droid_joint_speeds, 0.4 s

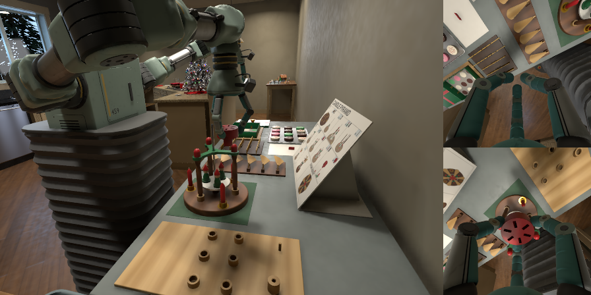R joints 106 26 -91 100 -113 114 17, 482 -95 247, 1 0 -100, -95 -32 0, 48, tips 0 -32 147, 29 17 146, -28 16 146. L joints 126 55 -103 109 -108 124 -80, 423 297 322, 0 0 -100, -1 -100 0, 14, tips 0 15 147, 13 -8 147, -13 -8 147. Torso joints 386. Base. Camera 614 -660 401, -24 91 -33, 97 24 -4

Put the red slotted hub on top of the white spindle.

[0.15, -0.18, 0.18, 0.10, 0.13, 0.12, 0.25, 0.76, 0.000, 0.000, 0.000, 0.000, 0.000, 0.000, 0.000, 0.000, 0.000, 0.00, 0.00, 0.00, 0.00, 0.00, 0.00, 0.00, 0.90, 0.000, 0.000, 0.000, 0.000, 0.000, 0.000, 0.000, 0.000, 0.000, 0.000, 0.000, 0.000, 0.000]
